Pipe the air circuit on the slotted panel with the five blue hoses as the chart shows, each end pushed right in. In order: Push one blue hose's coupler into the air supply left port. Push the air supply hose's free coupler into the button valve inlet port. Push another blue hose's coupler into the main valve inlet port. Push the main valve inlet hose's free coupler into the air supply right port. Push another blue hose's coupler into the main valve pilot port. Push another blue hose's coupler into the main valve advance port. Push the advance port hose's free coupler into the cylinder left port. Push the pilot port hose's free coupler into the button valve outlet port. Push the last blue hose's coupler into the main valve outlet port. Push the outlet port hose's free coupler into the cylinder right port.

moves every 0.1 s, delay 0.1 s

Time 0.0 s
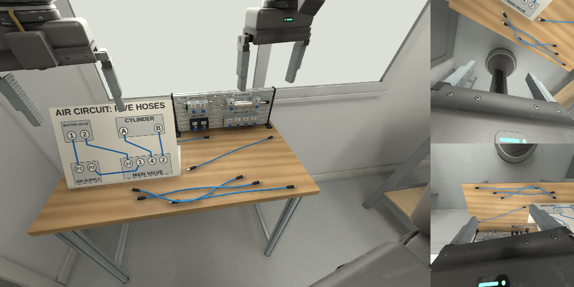C541 R527536343500600500407500463110e578474305 L444538314500600500593500537110e429465242 E479540

hold
R500499500 L500499500
R500495500e500495500 L500495500e500495500
R500490499e500490500 L500490500e500490500
R500486499e501486501 L500486499e499485500
R500483500e500482501 L500483499e499482500
R500478500e499479499 L500478500e500479500
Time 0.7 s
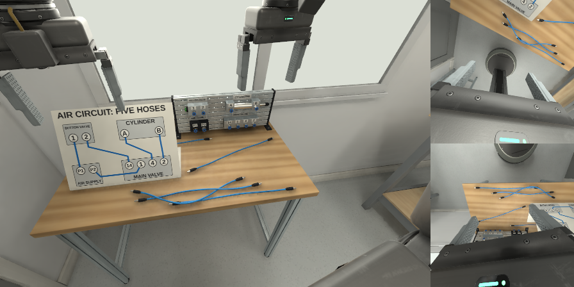C541 R527536342500600500407500463110e578474305 L444538314500600500593500537110e429465242 E479540

R500474500e498477497 L500475500e502479499
R500474500e497477497 L500474500e503479498
R500478499e499479499 L500477500e501479499
R500480500e500480501 L500480499e500480500
R500480501e500480500 L500480500e500480500
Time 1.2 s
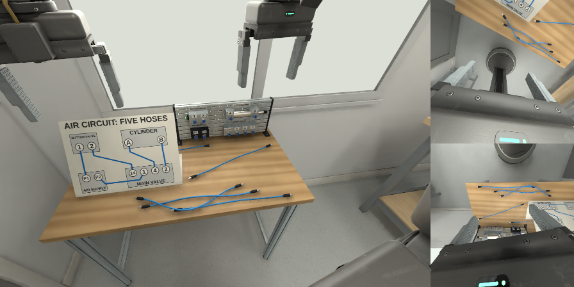C541 R527535342500600500407500463110e577473304 L444536314500600500593500537110e430465242 E479540

R500481500e500480500 L500481500e500480500
R500480499e500480500 L500481500e500480500
R500480500e500480501 L500480500e499480500
R499479500e500479500 L500479500e500479500
R500479500e500479500 L500479500e500479500
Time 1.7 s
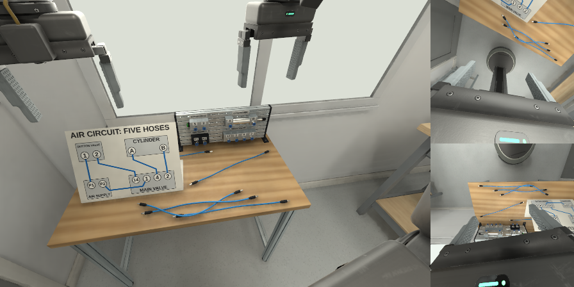C541 R527535343500600500407500463110e577473304 L444536314500600500593500537110e430465242 E479540

R500480500e500480500 L500480499e500480500
R500481500e501481501 L500481499e499480500
R500480500e500480501 L500480500e500479500
R500479500e500479500 L500479500e500479500
R500479500e500479499 L500479500e500479500
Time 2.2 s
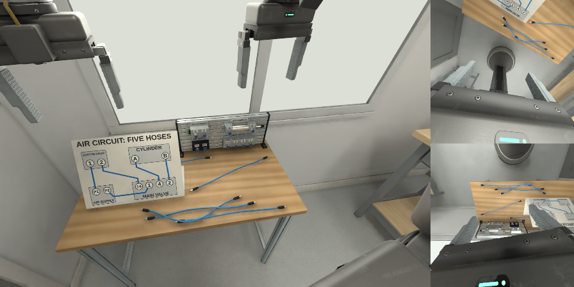C541 R527535343500600500407500463110e577473304 L444537314500600500593500537110e430465241 E479540

R500479499e500479500 L500479500e500479500
R500480499e500480501 L500480500e500480500
R500479500e500480500 L500479500e500480500
R500479500e500480500 L500479500e500480500
R500481500e500480500 L500481500e499480500
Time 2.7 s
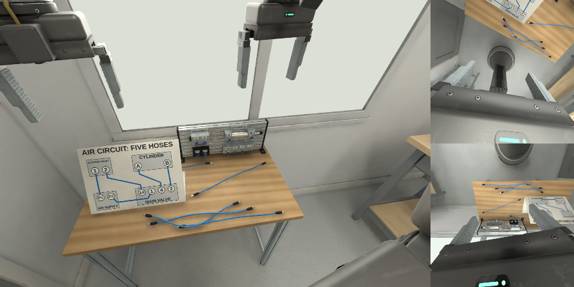C541 R527535343500600500407500463110e577473304 L444536314500600500593500537110e430465242 E479540

R500480500e500480500 L500480500e499479500
R500480500e500480501 L500480499e500479500
R500482500e502481502 L500483499e499480500
R500486500e503483503 L500486500e497481502
R500491500e502488502 L500491500e498487502
